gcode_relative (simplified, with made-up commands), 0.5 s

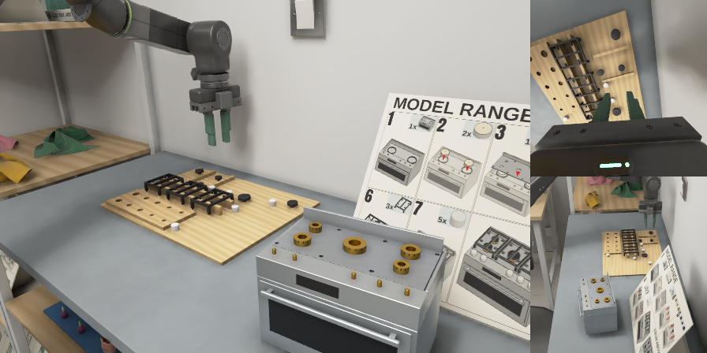R 760 -68 128, -1 0 -100, 94 -34 0, 28. Base. Camera 5 -650 393, 80 49 -36, 51 -86 -4

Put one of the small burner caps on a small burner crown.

G91 G1 X17.6 Y25.6 Z-63.0 A-0.2 B0.0 C1.6 S28.3
